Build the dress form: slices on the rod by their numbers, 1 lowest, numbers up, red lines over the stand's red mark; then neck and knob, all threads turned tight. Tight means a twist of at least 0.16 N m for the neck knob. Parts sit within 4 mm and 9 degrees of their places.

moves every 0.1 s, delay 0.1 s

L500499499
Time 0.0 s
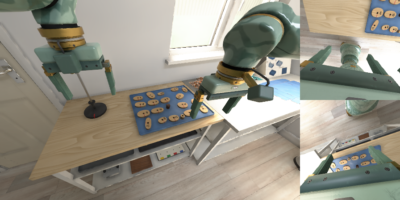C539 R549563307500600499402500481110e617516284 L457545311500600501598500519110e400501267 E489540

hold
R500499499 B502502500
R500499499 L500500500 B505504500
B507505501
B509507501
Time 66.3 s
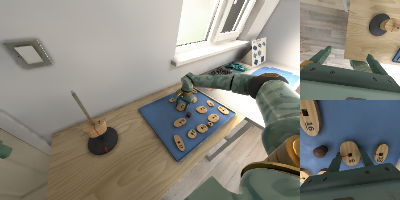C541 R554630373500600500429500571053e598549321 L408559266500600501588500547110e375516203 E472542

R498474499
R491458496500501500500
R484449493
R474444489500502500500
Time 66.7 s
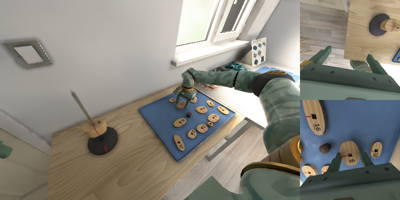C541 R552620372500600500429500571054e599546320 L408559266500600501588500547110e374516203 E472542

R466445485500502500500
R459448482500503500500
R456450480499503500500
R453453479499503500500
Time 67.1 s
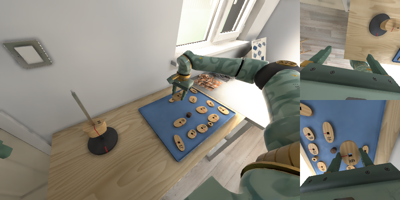C541 R540598367500600501432499573054e597538322 L408559266500600501588500547110e375516203 E472542

R451455478500503500500
R450458477500503500500
R449460476499503500500
R448462476499504501500
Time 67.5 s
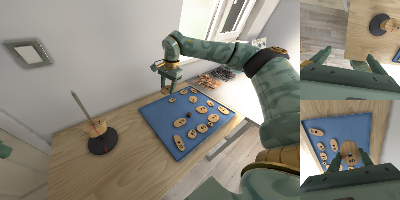C541 R520579358500600501435500576054e585530327 L408559266500600501588500547110e375516203 E472542

R448463475500504501500
R447465474500503500500
R447467474500503500500
R446469473500503501500
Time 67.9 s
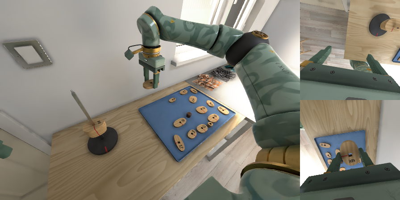C541 R498564348500600500439500579054e567522330 L408559266499600501588500547110e375516203 E472542

R445470473500503501500
R444472472500503501500
R444475471500503500500
R446479471
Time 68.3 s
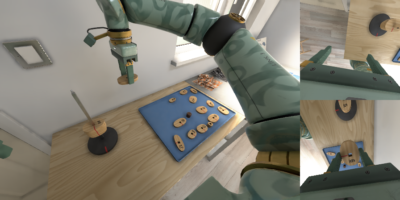C541 R475552336500600500443500582054e545513328 L408559266499600501588500547110e375516203 E472542

R449483471500501501500
R458489476
R469494482
R481498489
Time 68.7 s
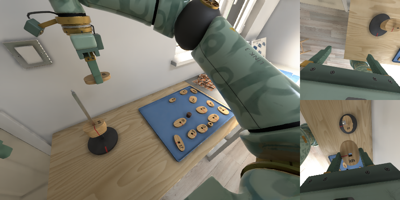C541 R454545325501600499445501583054e524507319 L408559266500600501588500547110e375516203 E472542

R490499493
R496500497
hold
hold
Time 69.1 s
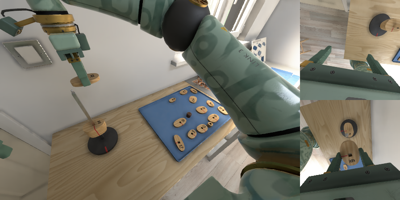C541 R448544321500600500445500583054e518507315 L408559266500600501588500547110e375516203 E472542

R500499500
hold
hold
hold
R492499494
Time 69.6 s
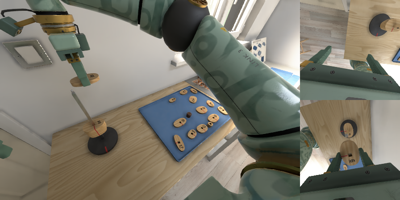C541 R448544321500600500445500583054e518507315 L408559266500600501588500547110e375516203 E472542

R483500488
R477502483
R477504484
R485509489
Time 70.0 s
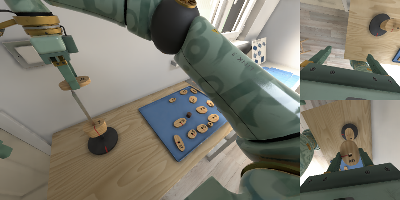C541 R441545316500600500445500583054e512507311 L408559266500600501588500547110e375516203 E472542

R493515495
R499518499
R500519500
R500519500498500504500e507519516 Le500500500
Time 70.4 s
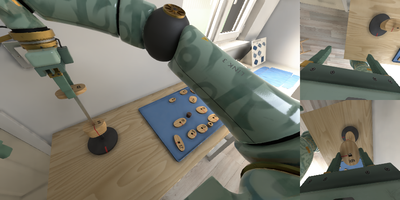C541 R438551314500600500445500583054e508511310 L408559266500600501588500547110e375516203 E472542

R500520499495500507500
R501519500493500511500
R500518500491500514500
R500517499490500516500
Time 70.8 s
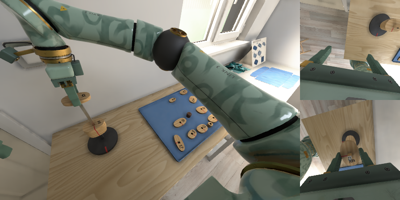C541 R437559314488599492445500583054e513520318 L408559266500600501588500547110e375516203 E472542

R500518499490500516500
R500518499490500515500
R500518499490500515500
R500522499490500515500
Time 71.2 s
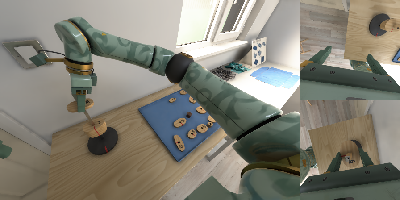C541 R437567314466591478445500583054e524535327 L408559266500600501588500547110e375516203 E472542

R500526499490500515500
R500529499490500514500
R500531499491500513500
R501536499495500508500e513539495
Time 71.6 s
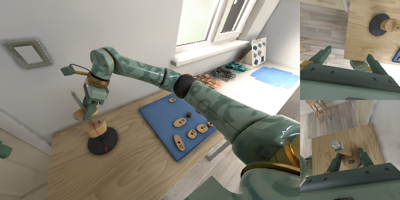C541 R437577314448578465445500584054e533554330 L408559266500600501588500547110e375516203 E472542

R501539500e507530493
R501534500
R501524500500500499510
R501513500
